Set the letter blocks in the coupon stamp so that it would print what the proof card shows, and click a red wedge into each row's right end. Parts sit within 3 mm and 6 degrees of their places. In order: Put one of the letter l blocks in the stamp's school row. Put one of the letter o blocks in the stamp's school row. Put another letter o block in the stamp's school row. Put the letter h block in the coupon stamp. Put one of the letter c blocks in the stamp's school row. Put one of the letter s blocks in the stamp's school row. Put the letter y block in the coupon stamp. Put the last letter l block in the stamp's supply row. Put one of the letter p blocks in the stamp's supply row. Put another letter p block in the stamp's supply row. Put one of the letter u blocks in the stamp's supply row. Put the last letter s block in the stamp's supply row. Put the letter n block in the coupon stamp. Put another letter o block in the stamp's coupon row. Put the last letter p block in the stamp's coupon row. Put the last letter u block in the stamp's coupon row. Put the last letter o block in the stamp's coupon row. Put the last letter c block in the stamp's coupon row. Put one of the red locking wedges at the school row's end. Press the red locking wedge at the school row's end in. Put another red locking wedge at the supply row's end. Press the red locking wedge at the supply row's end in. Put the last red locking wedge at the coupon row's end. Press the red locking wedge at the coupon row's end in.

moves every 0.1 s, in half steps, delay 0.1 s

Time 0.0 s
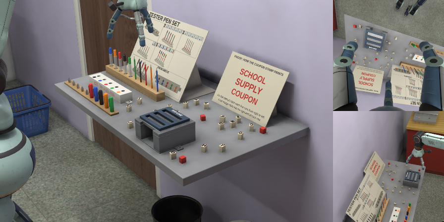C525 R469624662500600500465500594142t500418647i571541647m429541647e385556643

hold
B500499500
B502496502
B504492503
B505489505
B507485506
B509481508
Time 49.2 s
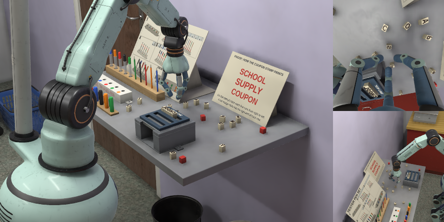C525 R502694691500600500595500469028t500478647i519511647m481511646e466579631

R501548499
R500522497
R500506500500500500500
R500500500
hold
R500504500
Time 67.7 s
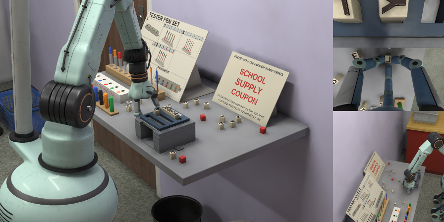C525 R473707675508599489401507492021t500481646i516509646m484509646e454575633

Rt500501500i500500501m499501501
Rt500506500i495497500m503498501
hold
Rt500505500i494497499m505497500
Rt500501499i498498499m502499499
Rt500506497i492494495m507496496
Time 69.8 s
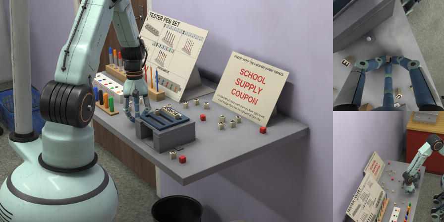C525 R466707680501599486411507544008t500486646i511508646m493504643e453577636

Rt500499500i500500499m500500499
Rt500498500i502501500m498501500
Rt500496500i504502500m496502500
Rt500493500i507503500m492505502
Ri506502500m492505503
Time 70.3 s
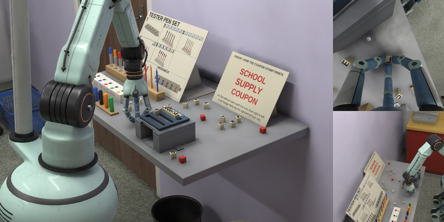C525 R466707680501599486411507544014t500482647i514510646m491505643e453577636

Rt500497500i504501500m493505503
Rm495503502
R500488500500494500500
R500470500501486501500m498501501
R500464500504460502500
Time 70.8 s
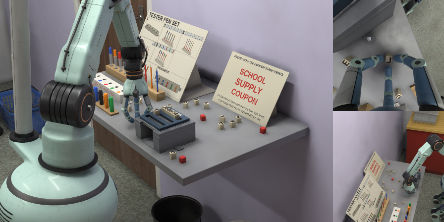C525 R466705680502599486409507541027t500478647i519511646m482510646e452575634

R500472497505428503500
R499476499507406505500
R499480499507402505500
R497484497507404505500
R496486493505402506500
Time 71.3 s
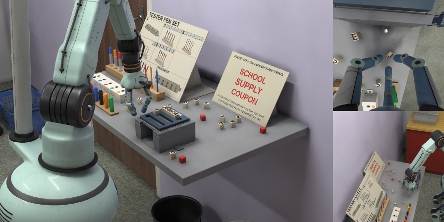C525 R466698680505600495405503469028t500478647i519511646m481511647e450569627

R492492488502406509500
R489498488502414509500
R492510491501436507500
R497520497501462504500
R500518500500482503500
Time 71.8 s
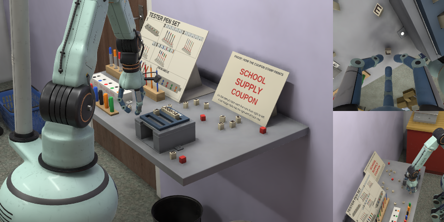C525 R464698678500600500451500413028t500478647i519511646m481511647e450568625

R500508500500494500500
hold
R499500499500500500500
hold
hold
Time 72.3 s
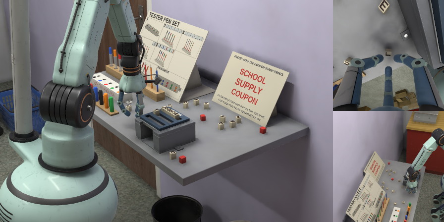C525 R463700677500600500455500410028t500478647i519511646m481511647e451569626

R500510500500504500500
R500524503500512500500
R500532503500512500500
R499530501
R500520500
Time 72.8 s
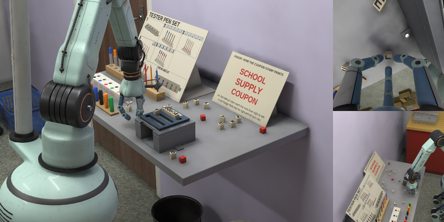C525 R463706678500600500450500414028t500478647i519511646m481511647e452572630

hold
R500502500
hold
Rt500502500i499499500m501499500
Rt500505500i496498500m505497500
Rt500505500
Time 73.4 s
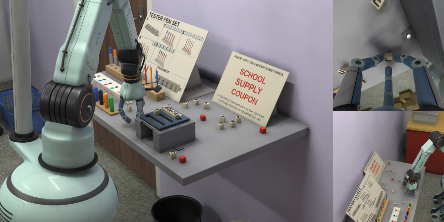C525 R463707678500600500450500413025t500480647i518511646m483510647e452572631

Rt500505500i496498500m505497500
Rt500502500m501499500
Rt500505498i494496497m506497497
Rt500509495i488492493m512494493
R500488500500506500500t500512493i486490491m514492491
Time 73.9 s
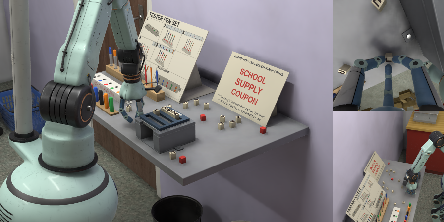C525 R463707678500600500450500413013t500484646i514510646m491505644e452572631

R501466499500518500500t500511494m510494494
R505450493497542500500i489488493m505497497
R509446489497572500500t500509496i491489494m503499499
R511450488497590500500t500507497i493489495m501499499
R511454485497596500500t500509496i492488494m503498498
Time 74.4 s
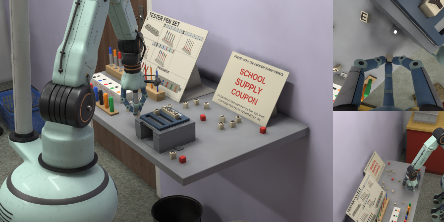C525 R465695676500600499415499448009t500485646i513510645m495503642e450566622

R512458486496596501500t500510495i490487493m505497497
R512462486496596501500t500511494i489487492m506497496
R514466485497598503500
R515470484497596503500i489486492m505498497
R517472482499594501500
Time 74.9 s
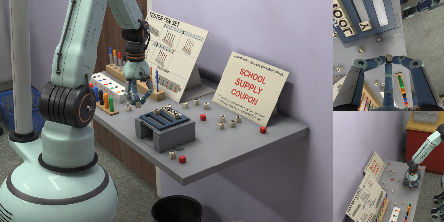C525 R468685672496600498407497536009t500485645i513510645m496503642e449562614

R518474481500596503500
R518476478500596503500
R518478478500596503500i490486492
R521480478500596503500
R522482477500596503500
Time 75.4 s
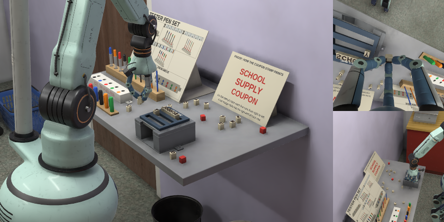C525 R473678666494600503470495595009t500484646i513509645m496503641e449558606

R523484474500598503500
R521484476501594501500i490485492m504499498
R523486474501594501500
R527488473503594500500
R530494470501596499500
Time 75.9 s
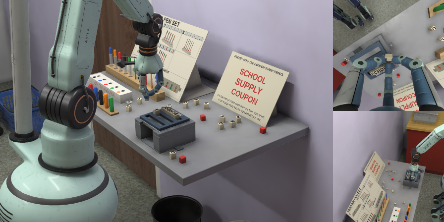C525 R480674659498600510557493582009t500484646i514509645m496503642e446555598

R530502468501598499500
R528514472501590499500
R527526476501582499500
R518534484501562499500
R506536495501536499500
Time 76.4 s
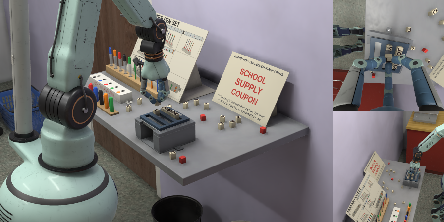C525 R487679652506599510598492517009t500484646i514509645m496503642e447555597

R500526500500518500500
R499512501
hold
Ri490484492m503499499
hold
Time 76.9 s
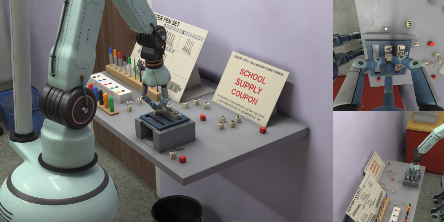C525 R487683652507599509599492509009t500484646i514508645m496503642e449556599

hold
R500500500500500497500
R500504500499502496500
R499510499499502496500
R497512500499502496500
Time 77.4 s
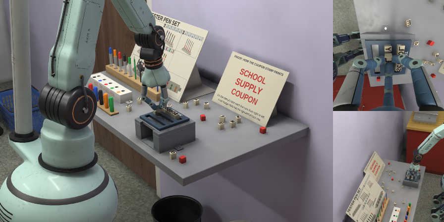C525 R487684652509599509599490509009t500484646i515508646m497503642e449556599

R499512501500502494500
R499510501t501512495i488486491m501499499
R497510500
R497508500
R497504500
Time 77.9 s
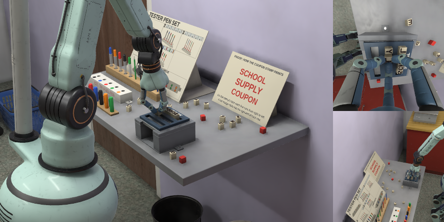C525 R487686652512599509599488508009t500484646i515508646m496503642e450557601

R499504501497500503500
R500506503494500505500
R500508506494500508500t501513493m501499499
R500510506495500510500
R500508503497500505500t501512494
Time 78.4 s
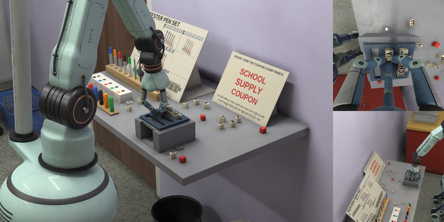C525 R486688653506600505599493508009t500484646i515508646m496503642e452558604

hold
hold
Rt501510495i490488492m501499499
Rt500504498i496494497
Rt500499500i501500500m499500500
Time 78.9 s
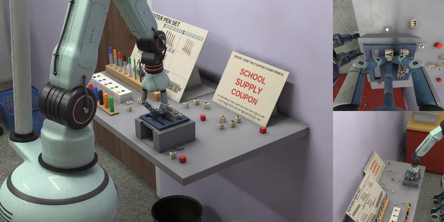C525 R486689653506600504599494508010t500484646i515509646m496503642e452559605

Rt500497500i502501500m497501500
Rt500496500i504502500m496502500
Ri503501500
hold
Ri503501501
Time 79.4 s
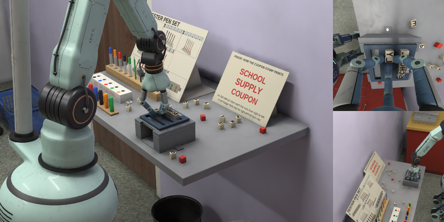C525 R486688653506600504599494508017t500480646i517510645m492504642e452559605

R501500501
R501482501499502501500i504501501
R503458503499506501500
R530454513499518501500i501500501m495503502
R568466528499530501500t500499500i499500500m492505503
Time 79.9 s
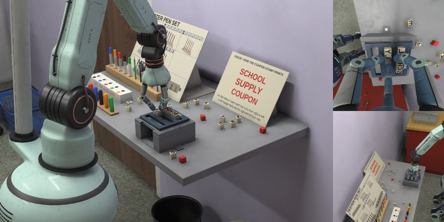C525 R489681654506600503600494502020t500479646i520511646m491505642e451557602

R593480540499540501500m492505503
R602492545500548503500t500499501i499500500m494504503
R607498547500554503500m496502502
R608502545499558501500
R605506545499558501500
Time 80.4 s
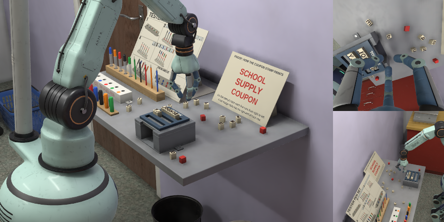C525 R516679666503600500590497457027t500478647i519511646m482510646e466567613

R605510545501558501500
R603524542501556501500
R594542539501552501500m499501500
R562564527503542500500
R526580511501532499500
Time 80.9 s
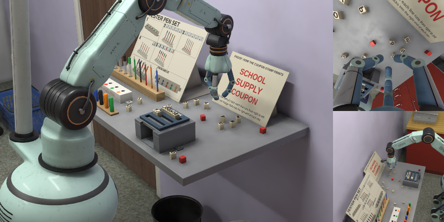C525 R541688676499600499559500419028t500478647i519511646m481511646e483587624

R503570503501520499500
R497554500501512499500
R500530500
R500510500
hold
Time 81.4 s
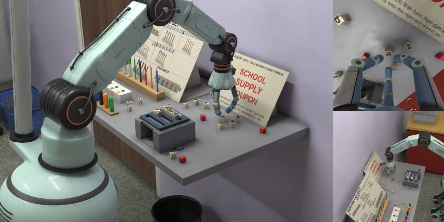C525 R542700676500600500550500413028t500478647i519511646m481511646e487592626

hold
R500516500500496500500
R500532500500494500500
R499536501
R499526501500498500500
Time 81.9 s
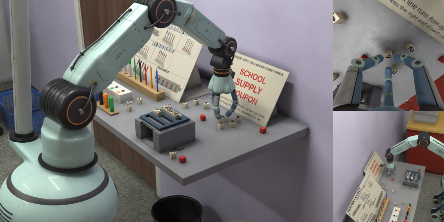C525 R542705676500600500552500415028t500478647i519511646m481511646e488595627

R500516500
hold
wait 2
Rt500506499i496498500m504498500
hold
Rt500505500i496498500m504498500
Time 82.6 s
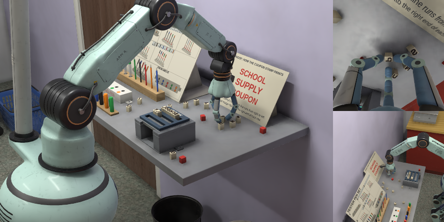C525 R542707676500600500553500415024t500481646i517510647m482510646e488596628

Rt500499500i500499500m504498500
Rt500502499i497497498m502498499
Rt500507497i491494495m508495496
Rt500513494i485491492m513492492
Rt500513494i485490492
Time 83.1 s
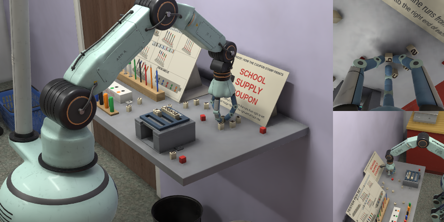C525 R542707676500600500553500415015t500484646i514510646m489506644e488596628

R499486499500498500500t500512494i487488492m508495495
R495464497499496499500i489486493m505498498
R474444486500484497500t500510495i492487494m502499499
R442436469500466497500t500508497i494488496m500501501
R418436453499452496500i493487495m501500500
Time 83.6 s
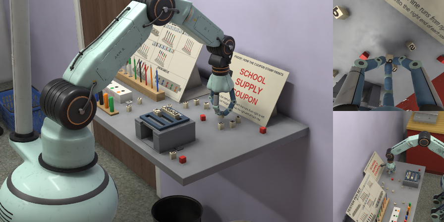C525 R538698674501600500560499420009t500485646i512511646m495503641e482585624

R405442445500442494500t500510495i491486493m503499498
R407448444500436494500t500512494i489486492m505498497
R404450441500432494500
R404454441502432496500t500512494i489485491
R404458444503436497500
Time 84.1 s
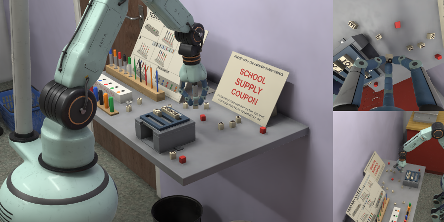C525 R512684659507600504594494466009t500485646i513510646m495503641e461563608

R404468447503442497500
R409488455501454499500
R431510471500470500500
R461526489500484500500i490484492m503498498
R487526501
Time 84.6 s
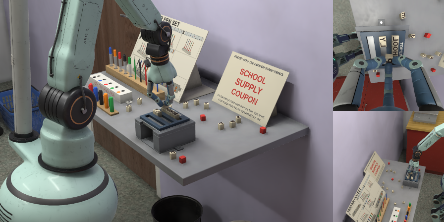C525 R490680648508599509599491507009t500485646i513510646m495503641e448555596

R497514503
hold
hold
hold
hold
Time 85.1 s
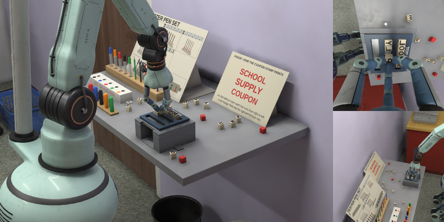C525 R489683649508599509599492508009t500485646i513509646m495503641e449556598

R500502500501498501500i490483491
R500506500503496500500
R500510500504496499500
R499512501507496499500
R499510501507496499500m501499499
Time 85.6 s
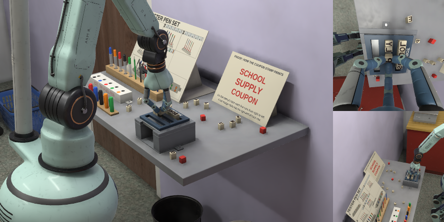C525 R489685649507599513599491511009t500484646i515508646m496502641e450556598

R500510500
R499510499503498500500
R497510500
R497506500
R496504501
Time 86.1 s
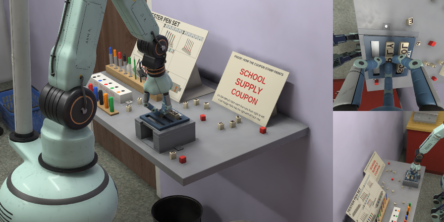C525 R489687649507599515599491512009t500484646i515509646m496502641e451556599

R497504503496500504500
R498508504494500508500
R501510504494500508500
R500510503495500507500t500514493m500499500
Rt500513494
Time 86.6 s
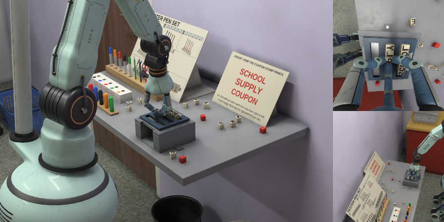C525 R488689650502599512599496512009t500485646i514509646m496502641e453558602

R499504501499500501500
hold
hold
R500500500
hold
hold
hold
R500500500
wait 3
Rt500510495i489489493m501500500
Rt500504498i497495498
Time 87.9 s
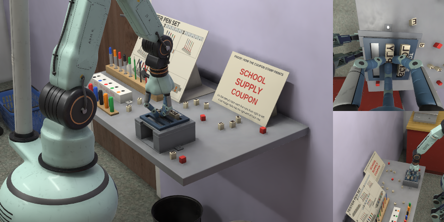C525 R489689650502599511599497512009t500485646i514509646m495502641e453558602

Rt500499500i501500500m499500500
Rt500497500i503501500m497501500
Rt500495500i504502500m495502500
hold
hold
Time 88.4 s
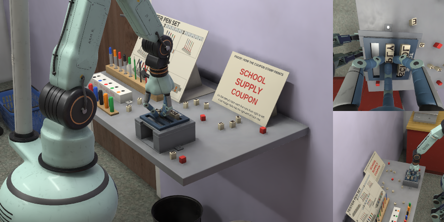C525 R488689650502599511599497512016t500481646i516511646m492504641e453558602

Ri504501500
R500498500i504501501
R500478500500496500500
R503456506499488501500i503502501
R525456537499462501500i500500501m496503502
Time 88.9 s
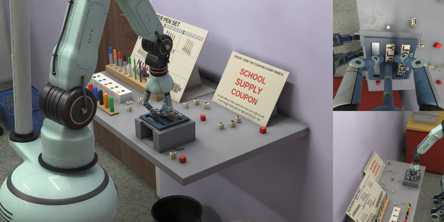C525 R489685650501599511599497514020t500479646i519512646m490505642e451557599

R550470573497436500500i499499500m494504503
R566486594496418498500t500499500m493505504
R568494600496406498500m495504503
R564498596496402498500m496503502
R560500588497402497500
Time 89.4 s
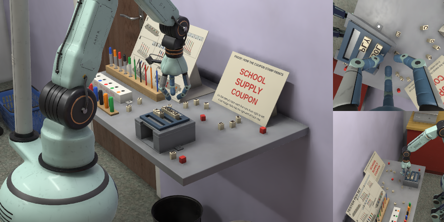C525 R503679671496600506567499575026t500478646i519511647m483510646e463567615

R558502585500402497500
R558504585500400497500
R559506587500400494500
R560510588502402493500
R560520591503404495500
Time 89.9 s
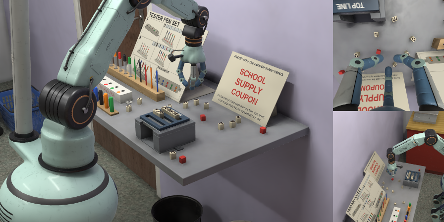C525 R519680694496600499480500598028t500478646i519511647m481511646e474586632

R560534591504404496500
R543560563504418496500
R522582531504434496500
R507574510503458497500
R501552501503480497500
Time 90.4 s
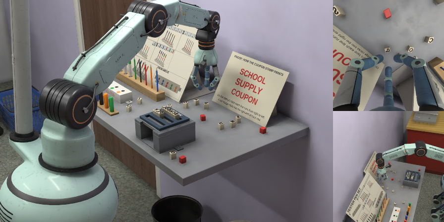C525 R530695710499600499419499558028t500478646i519511647m481511646e481609644

R500528500
hold
hold
R500498500500500500500
R500500500
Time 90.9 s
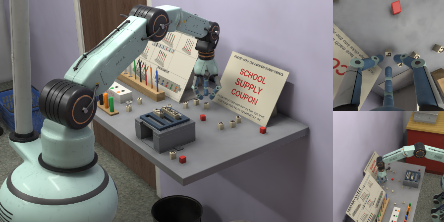C525 R531700710500600500416500554028t500478646i519511647m481511646e482610644

R500502500
R500516503500496500500
R500530503500492500500
R500534503500492500500
R500528500
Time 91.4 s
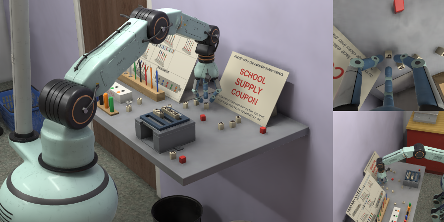C525 R531705711500600500414500550028t500478646i519511647m481511646e482613645

R500518500
hold
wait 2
Rt500504500i496497500m504498500
hold
Rt500504500i496497500m504498500
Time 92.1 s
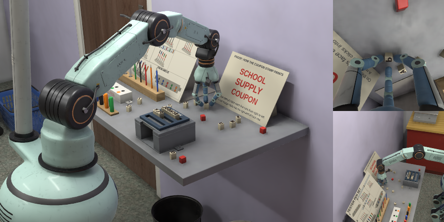C525 R531707711500600500413500550024t500480646i517510647m483510646e482614645

Rt500504500i496498500m504498500
Rt500503499i495497498m504498498
Rt500508496i489493494m509494495
Rt500512494i484489490m513492492
Ri486489491
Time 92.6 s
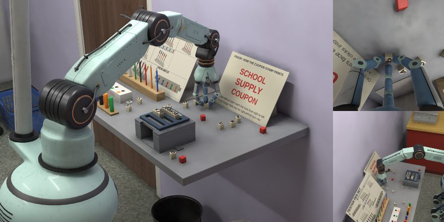C525 R531707711500600500413500550013t500483646i513510646m491505643e482614645

R499488499500504500500t500512495i488487492m508496496
R496464496500510500500m505498497
R485440481500526500500t500508496i494489495m500500501
R468422456500554503500t500508496i494488495
R454422434498578504500t500509496i494487494m502499499
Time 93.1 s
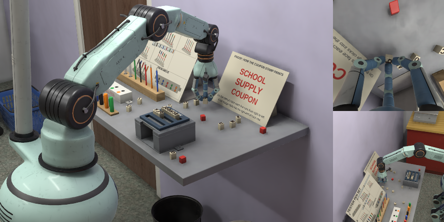C525 R528698708500600500422499563009t500484646i511510646m494503642e479601641

R449436419500592506500t500510495i492486493m504498497
R449452414500598506500t500512494i490485492m506497496
R454462413500598506500
R456470416501598504500
R456472416503600506500i489485491
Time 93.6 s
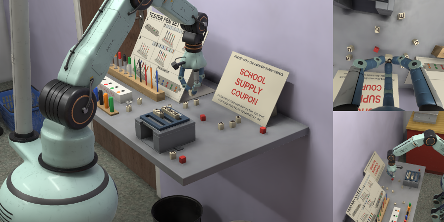C525 R515683686497600504499496600008t500483646i512509646m496502641e469575623

R456474416504598504500
R455476414503600503500i490484491
R451476410503600503500
R447478405503598500500m504499498
R447490405503590500500
